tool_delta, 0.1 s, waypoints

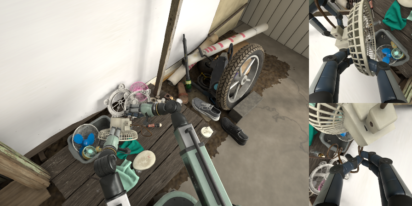R -63 855 515, -84 52 15, -53 -85 1, 0, tips 0 -4 145, 12 8 147, -12 9 146. L -121 831 383, -3 63 77, -29 74 -61, 0, tips 0 -5 139, 12 -21 149, -12 -15 145. Camera 1340, 7 82 56, 100 -8 0

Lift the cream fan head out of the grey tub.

R494519497500498463500t500532475i500473484m500472484 L497505492497500502500t500481485i500535483m500523488
